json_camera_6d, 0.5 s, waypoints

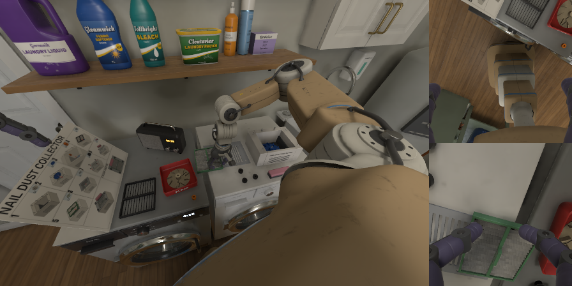R 19 102 669, -8 64 77, -88 31 -35, 39, tips 0 -28 146, 0 27 146. L -340 31 197, 0 72 70, 71 -49 51, 126, tips 0 75 146, 0 -74 147. Base. Head -45 44. Camera 645, 0 -72 -70
{"right": {"position": [0.019, 0.102, 0.669], "rotation": [0.460, 0.707, -0.538, -0.884, 0.311, -0.348], "gripper": 0.039, "thumb": [0.000, -0.028, 0.146], "index": [0.000, 0.027, 0.146]}, "left": {"position": [-0.340, 0.031, 0.197], "rotation": [-0.706, -0.493, 0.508, 0.708, -0.490, 0.508], "gripper": 0.126, "thumb": [0.000, 0.075, 0.146], "index": [0.000, -0.074, 0.147]}, "base": [0.000, 0.000, 0.000], "head": [-0.784, 0.769]}

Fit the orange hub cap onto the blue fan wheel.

{"right": {"position": [-0.094, 0.218, 0.623], "rotation": [0.631, 0.652, -0.419, -0.767, 0.444, -0.463], "gripper": 0.038, "thumb": [0.000, -0.029, 0.146], "index": [0.000, 0.028, 0.146]}, "left": {"position": [-0.340, 0.031, 0.197], "rotation": [-0.706, -0.493, 0.509, 0.708, -0.491, 0.507], "gripper": 0.126, "thumb": [0.000, 0.075, 0.146], "index": [0.000, -0.074, 0.147]}, "base": [0.000, 0.000, 0.000], "head": [-0.783, 0.768]}
